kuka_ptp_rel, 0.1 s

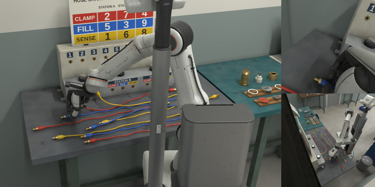R joints -56 12 120 -54 13 88, 399 514 16, -11 33 -94, 95 31 0, 5, tips 25 48 153, 25 87 155, 9 62 103, -14 57 92, -30 56 83. Torso joints 451. Base. Camera -1028 272 926, 87 -5 -49, -5 -100 2

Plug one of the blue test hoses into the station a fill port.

PTP_REL {A1 0.05, A2 0.46, A3 0.19, A4 -2.96, A5 -0.63, A6 3.07}
GRIP(3.5)
SET_thumb({thumb_x -0.1, thumb_y 1.0, thumb_z 0.7})
SET_index({index_x -0.2, index_y -0.8, index_z 1.1})
